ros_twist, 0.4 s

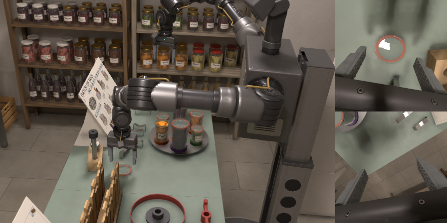R 498 -391 299, 0 0 -100, 98 -22 0, 87. L 563 152 67, 0 0 -100, 100 -1 0, 84. Base. Camera 223 1322 993, 12 -86 -50, -99 -16 4

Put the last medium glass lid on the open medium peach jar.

right_twist: {linear: {x: 0.000, y: 0.000, z: 0.000}, angular: {x: 0.00, y: 0.00, z: 0.00}}
right_gripper: {position: 0.087}
left_twist: {linear: {x: 0.000, y: -0.014, z: -0.066}, angular: {x: 0.00, y: 0.00, z: 0.00}}
left_gripper: {position: 0.084}
cmd_vel: {linear: {x: 0.000, y: 0.000}, angular: {z: 0.000}}
